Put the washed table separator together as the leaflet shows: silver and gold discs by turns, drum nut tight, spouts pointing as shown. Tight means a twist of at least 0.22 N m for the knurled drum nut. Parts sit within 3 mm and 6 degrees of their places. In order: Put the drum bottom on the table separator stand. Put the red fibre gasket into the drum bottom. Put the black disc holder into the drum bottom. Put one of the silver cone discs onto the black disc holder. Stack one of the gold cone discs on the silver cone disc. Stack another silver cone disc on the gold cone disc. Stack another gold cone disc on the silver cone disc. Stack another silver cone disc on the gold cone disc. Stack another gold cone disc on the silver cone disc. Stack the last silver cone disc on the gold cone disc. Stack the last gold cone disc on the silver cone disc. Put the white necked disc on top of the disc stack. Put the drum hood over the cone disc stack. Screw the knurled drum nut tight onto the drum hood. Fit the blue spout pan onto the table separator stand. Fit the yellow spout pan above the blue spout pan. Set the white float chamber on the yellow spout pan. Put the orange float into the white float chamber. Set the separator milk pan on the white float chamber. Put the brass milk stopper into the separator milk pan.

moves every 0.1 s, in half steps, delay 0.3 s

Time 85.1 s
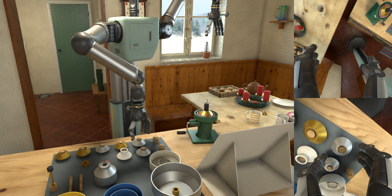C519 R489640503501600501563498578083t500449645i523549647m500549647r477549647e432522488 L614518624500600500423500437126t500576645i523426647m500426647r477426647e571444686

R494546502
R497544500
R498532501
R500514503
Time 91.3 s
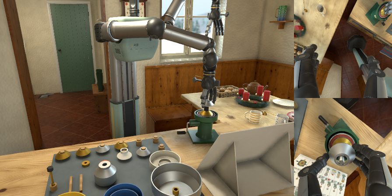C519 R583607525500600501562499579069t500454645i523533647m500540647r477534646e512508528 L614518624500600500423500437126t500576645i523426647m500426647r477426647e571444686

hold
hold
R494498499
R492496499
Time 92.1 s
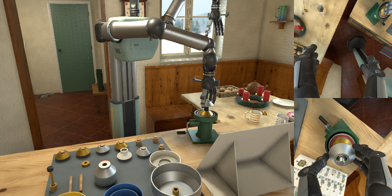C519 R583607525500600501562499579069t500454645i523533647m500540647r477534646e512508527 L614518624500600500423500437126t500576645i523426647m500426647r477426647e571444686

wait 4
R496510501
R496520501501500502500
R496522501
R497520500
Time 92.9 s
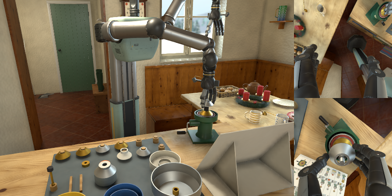C519 R583607525500600501562499579069t500454645i523533647m500540647r477534646e512508527 L614518624500600500423500437126t500576645i523426647m500426647r477426647e571444686

R496522501
R496522501
R496522501
R496520501
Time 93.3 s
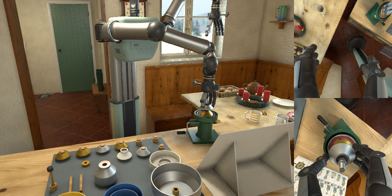C519 R583612525499600502562499579069t500454645i523533647m500540647r477534646e513511529 L614518624500600500423500437126t500576645i523426647m500426647r477426647e571444686

R496514501
R497506500
R496502501
hold
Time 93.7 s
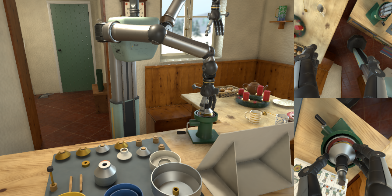C519 R582618525499600502562499579069t500454645i523533647m500540647r477534646e514515530 L614518624500600500423500437126t500576645i523426647m500426647r477426647e571444686

hold
hold
Rt500502500i500498500m500499500r500498500
R497496500t500501500i500499500m500499500r500499500
Rt500499500i500501500m500501500r500501500
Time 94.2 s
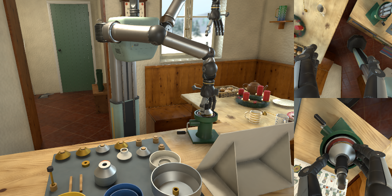C519 R583618525499600502562499579069t500454645i523533647m500540647r477534646e514516530 L614518624500600500423500437126t500576645i523426647m500426647r477426647e571444686

R496494501t500499500r500501500
R494478502t500499500i500502500m500502500r500502500
R488458504t500498500i500502500m500502500
R465444510t500495500i500506500m500505500r500506500
R439444519t500493500i500512500m500508500r500512500
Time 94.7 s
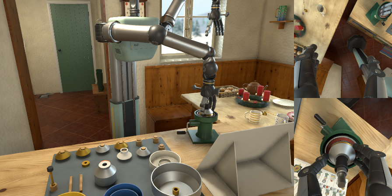C519 R583618525499600502562499579071t500453645i523534647m500541647r477535647e514515530 L614518624500600500423500437126t500576645i523426647m500426647r477426647e571444686

R417462526500500500500t500495500i500513500m500506500r500512500
R402484533500498500500t500498500
R397504534e440490443
R399516536500498500500t500502500
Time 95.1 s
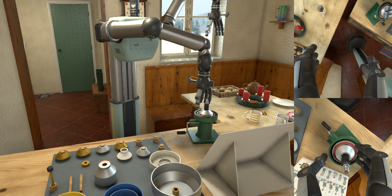C519 R574607528500600501562499579081t500448645i523542647m500547647r477543647e507507521 L614518624499600500423500437126t500576645i523426647m500426647r477426647e571444686

R399524533
R399526530501496502500
R399526523
R395528515500498500500e446512466
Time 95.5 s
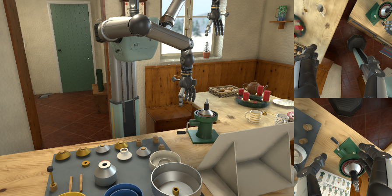C519 R552608536500600501561499579083t500448645i523548647m500549647r477548647e493504507 L614518624500600500423500437126t500576645i523426647m500426647r477426647e571444686

R395528505500498500500
R394528496500496500500
R398530486
R398532473500496500500
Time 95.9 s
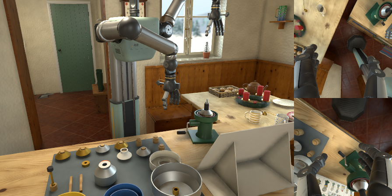C519 R530614540500600501559499581082t500449645i523548647m500549647r477548647e481507499 L614518624499600500423500437126t500576645i523426647m500426647r477426647e571444686

R404530461e412510472
R406528451500498500500
R416526441500498500500
R420528433500496500500
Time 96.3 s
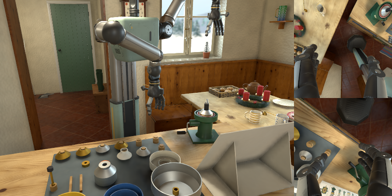C519 R508621536501600501557499582082t500449645i523548647m500549647r477548647e465511491 L614518624500600500423500437126t500576645i523426647m500426647r477426647e571444686

R425526426e381520496
R426526424500498500500
R427528422500498500500e395522515
R431528427500498500500e406522519
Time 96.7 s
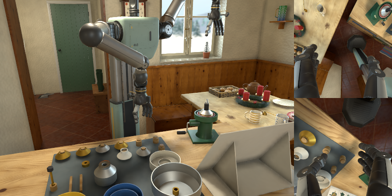C519 R491627522501600501555498583082t500449645i523548647m500549647r477548647e442513487 L614518624500600500423500437126t500576645i523426647m500426647r477426647e571444686

R432532431500498500500
R435534436
R452528454
R468522472498498501500
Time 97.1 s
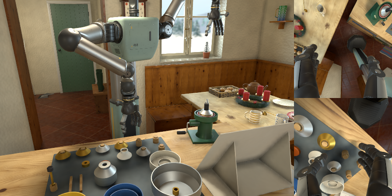C519 R476633506501600502554498584082t500449645i523548647m500549647r477548647e418518490 L614517624500600500423500437126t500576645i523426647m500426647r477426647e571444686

R482516486e491512505
R492508496e491514505
hold
R498500501
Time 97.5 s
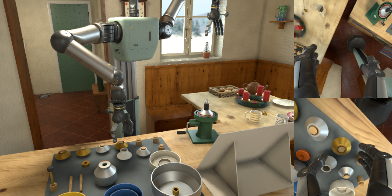C519 R466640496501600502553498585082t500449645i523548647m500549647r477548647e408520493 L614517624500600500423500437126t500576645i523426647m500426647r477426647e571444686

hold
hold
hold
R500498503
hold
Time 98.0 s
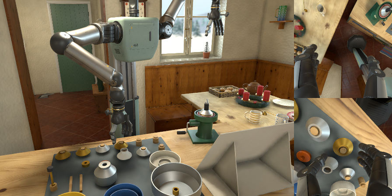C519 R466641496501600501553499585082t500449645i523548647m500549647r477548647e407522494 L614517624500600500423500437126t500576645i523426647m500426647r477426647e571444685

R502498503
R504498505
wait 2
R498502501
R497520502502500499500
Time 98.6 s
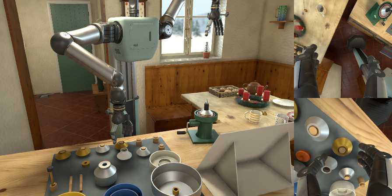C519 R466640496501600501553499585082t500449645i523548647m500549647r477548647e407522494 L614517624500600500423500437126t500576645i523426647m500426647r477426647e571444685

R496538505
R498548504
R498546501499500498500
R498530501
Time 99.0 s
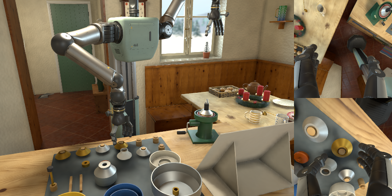C519 R466644497501600502553498585082t500449645i523548647m500549647r477548647e408523494 L614517624500600500423500437126t500576645i523426647m500426647r477426647e571444685

R498514501
hold
hold
hold
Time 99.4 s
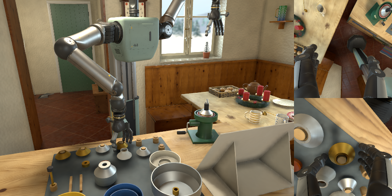C519 R466652497501600502553498585082t500449645i523548647m500549647r477548647e411527493 L614517624500600500423500437126t500576645i523426647m500426647r477426647e571444685

hold
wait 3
R498500501
hold
hold
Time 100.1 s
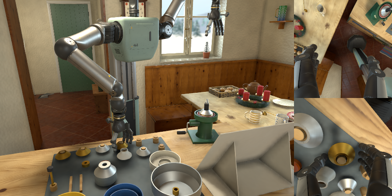C519 R466652497502600502553498585082t500449645i523548647m500549647r477548647e411528493 L614517624500600500423500437126t500576645i523426647m500426647r477426647e571444685

hold
Rt500504500i500497500m500497500r500497500
Rt500506500i500495500m500496500r500495500
R498498501m500496500
Ri500495500m500496500r500495500
Ri500495500m500496500r500495500
Rt500502500i500495500m500495500r500495500
Rt500503500i500495500m500495500r500495500
Rt500504500i500495500m500500499r500495500
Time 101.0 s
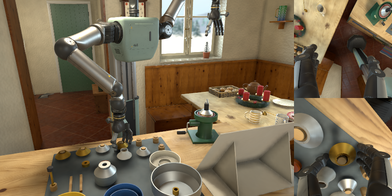C519 R466652497501600502553498585073t500454645i523544647m500545647r477544647e411528493 L614517624500600500423500437126t500576645i523426647m500426647r477426647e571444685

Rt500499500i500495500m500501500r500495500
Rt500499500i500495500r500495500
Ri500495500r500495500
Ri500495500r500495500
Rt500502500i500499500r500499500
Rt500506500m500498500
hold
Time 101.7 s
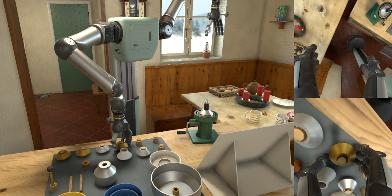C519 R466652497502600502553498585072t500453645i523534647m500543647r477534647e411528493 L614517624500600500423500437126t500576645i523426647m500426647r477426647e571444685

Ri500498500m500498500r500498500
Ri500497499m500498499r500497499
Ri500496499r500496499
Rm500498500
R498488501t500505500i500497500
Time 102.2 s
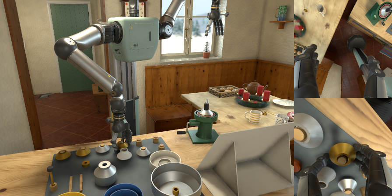C519 R466652497501600502553498585070t500455645i523535647m500542647r477535647e411528493 L614517624500600500423500437126t500576645i523426647m500426647r477426647e571444685

R498468501
R507450502
R518440507
R540434512e521472488
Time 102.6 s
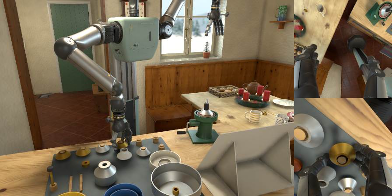C519 R466651497501600502553498585069t500455645i523534647m500542647r477534646e410527494 L614517624500600500423500437126t500576645i523426647m500426647r477426647e571444685

R565436518
R583438522
R588444523
R591446523
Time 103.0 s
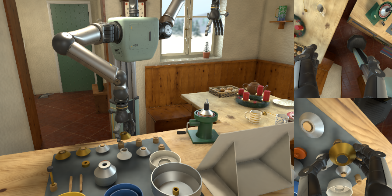C519 R472637498502600501553498585069t500455645i523534647m500542647r477534646e410522493 L614517624500600500423500436126t500576645i523426647m500426647r477426647e571444685

R588448523
R587448524e588474490
R590446524
R590448524
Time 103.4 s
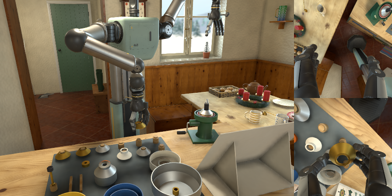C519 R492626503501600502553498585069t500455645i523534647m500542647r477534646e425519489 L614518624500600500423500437126t500576645i523426647m500426647r477426647e571444685

R591450526
R592450525e589474510
R592450525e596454519
R591452523e598440528
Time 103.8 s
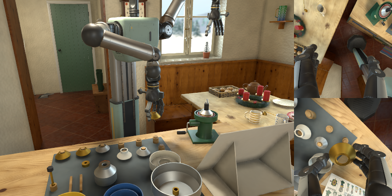C519 R512615508501600502553498585069t500455645i523534647m500542647r477534646e444513488 L614517624500600500423500437126t500576645i523426647m500426647r477426647e570444686

R592452525e591446533
R590454524e584466536
R590456524e582478540
R592460525e581478546
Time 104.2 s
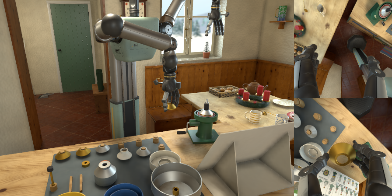C519 R533604513501600502553498585069t500455645i523534647m500542647r477534646e464504492 L614518624500600500423500437126t500576645i523426647m500426647r477426647e571444686

R595462525e585470558
R594468523e587476567
R596472527e585492571
R592490525e583512575 L496498501
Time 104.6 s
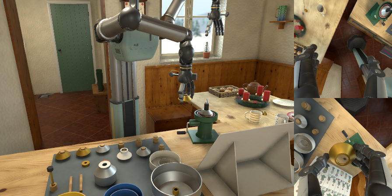C519 R553595518501600502553498585069t500455645i523534647m500542647r477534646e483497501 L614518624500600500423500437126t500576645i523426647m500426647r477426647e571444686

R588516523e582532580
R566538517e567544570
R536552510500502497500e541544547
R511556501e521546524
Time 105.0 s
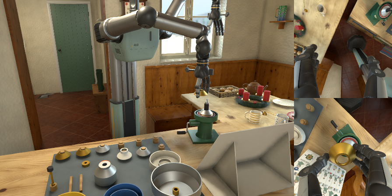C519 R573591523501600502553498585069t500455645i523534647m500542647r477534646e501495516 L614518624500600500423500436126t500576645i523426647m500426647r477426647e571444686

R499548498e510544510
R494534499
R494520502
R496506501
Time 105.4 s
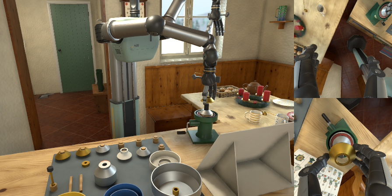C519 R583603525501600502553498585069t500455645i523534647m500542647r477534646e511504526 L614517624500600500423500436126t500576645i523426647m500426647r477426647e570445685

R497502502
hold
hold
hold
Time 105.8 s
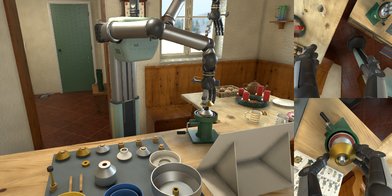C519 R583607525502600502553498585069t500455645i523534647m500542647r477534646e511508526 L614518624500600500423500437126t500576645i523426647m500426647r477426647e570444686

hold
hold
R493496501
hold
R494498499
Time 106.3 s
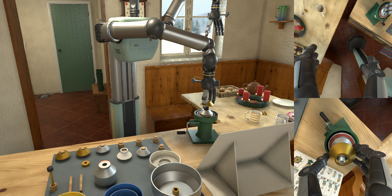C519 R583607525502600502553498585069t500455645i523534647m500542647r477534646e511508526 L614518624500600500423500437126t500576645i523426647m500426647r477426647e570444686

hold
hold
hold
hold
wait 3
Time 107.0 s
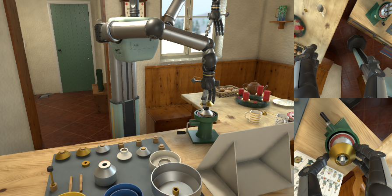C519 R583607525502600502553498585069t500455645i523534647m500542647r477534646e511508526 L614518624500600500423500437126t500576645i523426647m500426647r477426647e570444686

R496508501498500501500
R496518501
R496522501497500500500
R496520498
R496522501
R496524501
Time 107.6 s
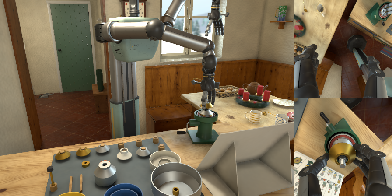C519 R583610525501600501553499585069t500455645i523534647m500542647r477534646e512509527 L614518624500600500423500437126t500576645i523426647m500426647r477426647e570444686

R496522501
R497520500
R496514501
R496508501
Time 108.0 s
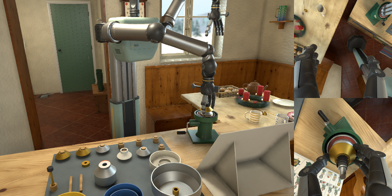C519 R583615525501600500553499585069t500455645i523534647m500542647r477534646e512513527 L614518624500600500423500437126t500576645i523426647m500426647r477426647e570444686

hold
hold
hold
Rt500502500i500498500m500499500r500499500
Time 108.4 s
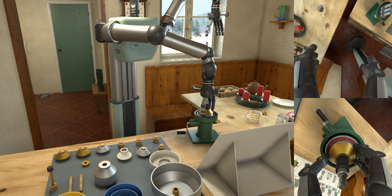C519 R583619525501600500553499585069t500455645i523534647m500542647r477534646e513515528 L614518624500600500423500437126t500576645i523426647m500426647r477426647e570444686

R496496501t500501500i500500501m500499500r500499500
Rt500499500i500501500m500501500r500501500
R496494501t500499500
R496476501t500499500i500501499m500502500r500501500
R488456501t500498500i500502500m500502500r500502500
R463444511t500494500i500505500m500505500r500505500
